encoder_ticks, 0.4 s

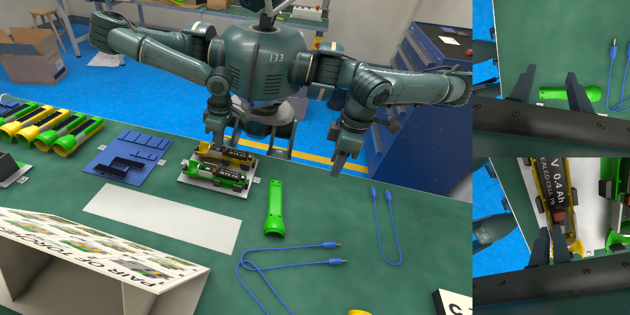R joints 114 25 -106 127 -75 73 7, 301 -54 56, 0 1 -100, 100 0 0, 7. L joints 120 67 -102 120 -73 97 -39, 367 277 134, 0 0 -100, 100 -5 0, 45. Torso joints 258. Base. Camera 894 137 571, -72 -16 -67, -27 96 6
3344,2336,846,3496,1190,2880,2126,7,3409,2807,883,3419,1221,3149,1599,45,258,0,0,2048

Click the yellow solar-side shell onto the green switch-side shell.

3389,2380,900,3485,1271,2939,2077,9,3393,2932,912,3437,1188,3200,1192,53,258,0,0,2048
